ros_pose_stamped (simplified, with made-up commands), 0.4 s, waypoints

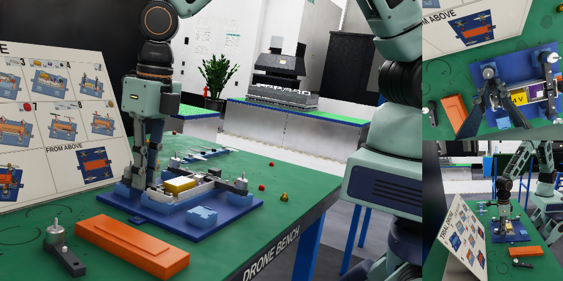R 425 304 54, 0 0 -100, -2 -100 0, 15. Base. Camera -10 855 287, 47 -86 -21, -85 -50 13
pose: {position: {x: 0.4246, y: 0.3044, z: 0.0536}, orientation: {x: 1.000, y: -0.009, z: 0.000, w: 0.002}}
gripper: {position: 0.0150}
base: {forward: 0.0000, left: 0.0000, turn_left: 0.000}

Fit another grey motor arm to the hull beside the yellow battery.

pose: {position: {x: 0.4246, y: 0.3044, z: 0.0509}, orientation: {x: 1.000, y: -0.009, z: 0.000, w: 0.002}}
gripper: {position: 0.0093}
base: {forward: -0.0001, left: -0.0002, turn_left: 0.000}
